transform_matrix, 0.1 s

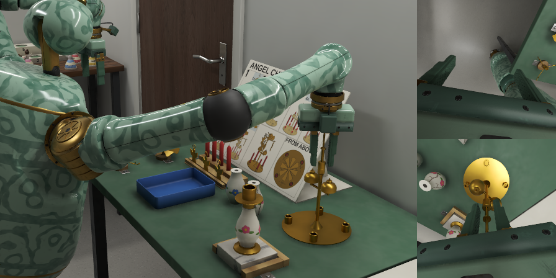R 590 -437 168, 0 -1 -100, 82 -57 1, 25. L 390 366 202, 0 0 -100, 0 -100 0, 110. Base. Camera -239 -1266 636, 51 79 -35, 84 -54 1
right matrix: 0.574 0.819 0.002 0.590 0.819 -0.574 -0.006 -0.437 -0.003 0.005 -1.000 0.168; gripper: 0.025
left matrix: 1.000 0.001 0.000 0.390 0.001 -1.000 0.000 0.366 0.000 0.000 -1.000 0.202; gripper: 0.110
base: 0.000 0.000 0.000

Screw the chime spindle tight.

right matrix: 0.183 0.983 0.004 0.591 0.983 -0.183 -0.004 -0.437 -0.004 0.004 -1.000 0.168
